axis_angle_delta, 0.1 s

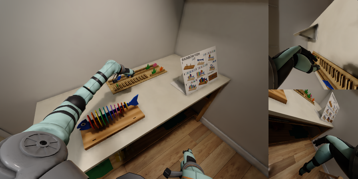R 322 -59 824, 0 0 -100, 100 0 0, 81, tips 13 -11 103, 18 88 105, 3 89 106. L 655 417 938, 48 31 -82, -61 79 -5, 11, tips 13 -27 105, 18 -51 106, 3 -51 105. Base. Head 30 37. Camera 124 45 1393, 62 40 -67, 50 -87 -5

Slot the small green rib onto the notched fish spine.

right position: 0.0 0.0 0.0; rotation: 0.86 0.51 0.01 0.1; thumb: 0.0 0.0 -0.1; index: 0.0 0.1 0.0; middle: 0.0 -0.1 0.0
left position: 0.0 0.1 0.0; rotation: 0.91 0.19 0.37 0.1; index: 0.0 -0.1 0.0; middle: 0.0 0.1 0.0
base: 0.1 -0.1 0.1
